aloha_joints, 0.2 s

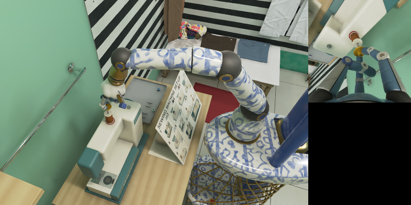R joints -27 31 -29 68 15 65 -4, 655 96 385, 34 2 -94, 94 7 34, 23, tips 0 28 102, 14 7 148, -14 7 148. Torso joints 583. Base. Camera 391 650 1102, 9 -63 -77, -99 -13 -1
[-0.477, 0.535, -0.499, 1.184, 0.266, 1.138, -0.068, 0.16, 0.000, 0.028, 0.102, 0.014, 0.007, 0.148, -0.014, 0.007, 0.148, 0.583, 0.000, 0.000, 0.000]

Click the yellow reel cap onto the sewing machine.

[-0.481, 0.539, -0.496, 1.181, 0.267, 1.133, -0.062, 0.14, 0.000, 0.028, 0.102, 0.011, 0.006, 0.147, -0.011, 0.007, 0.147, 0.583, 0.000, 0.000, 0.000]
